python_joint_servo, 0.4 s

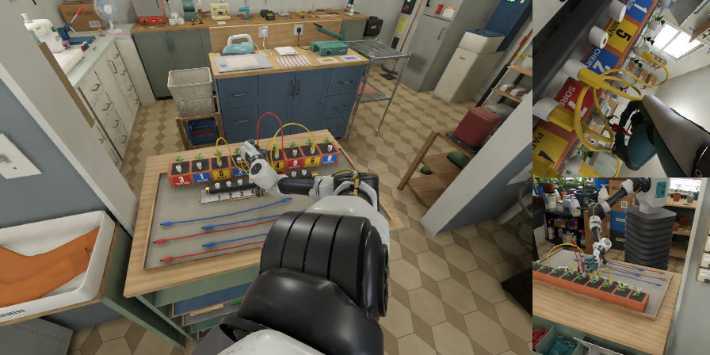R joints -22 58 73 -50 -39 45, 345 -736 141, 0 -98 -21, 100 0 -1, 2, tips 18 34 106, 21 57 108, 7 45 62, -10 44 56, -22 42 50. Torso joints 438. Base. Head -66 45. Camera 23 -81 704, 28 -64 -71, -92 -40 0
arm.servo_j([-0.390, 1.008, 1.271, -0.869, -0.682, 0.777])
arm.gripper.move(0.002)
arm.move_thumb(0.018, 0.034, 0.106)
arm.move_index(0.021, 0.057, 0.108)
arm.move_middle(0.007, 0.045, 0.062)
arm.move_ring(-0.010, 0.044, 0.056)
arm.move_little(-0.022, 0.042, 0.050)
torso.move(0.438)
base.move(0.000, 0.000, 0.000)
head.move(-1.157, 0.785)

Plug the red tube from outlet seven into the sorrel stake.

arm.servo_j([-0.365, 0.983, 1.240, -0.917, -0.666, 0.811])
arm.gripper.move(0.000)
arm.move_thumb(0.019, 0.045, 0.100)
arm.move_index(0.021, 0.047, 0.101)
arm.move_middle(0.007, 0.045, 0.063)
arm.move_ring(-0.011, 0.044, 0.055)
arm.move_little(-0.022, 0.043, 0.050)
